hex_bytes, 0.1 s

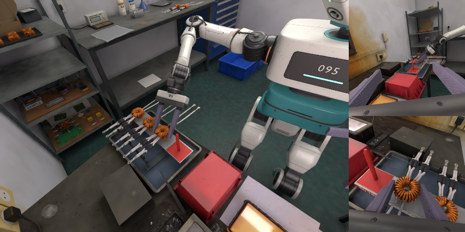R -96 530 427, -34 65 -68, -89 0 46, 60. L 353 365 199, -95 7 32, 32 -1 95, 128. Camera 616, -6 71 70, 100 9 0

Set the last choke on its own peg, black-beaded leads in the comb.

7D07FE8267FF7F67FE9B2800800800800800800000
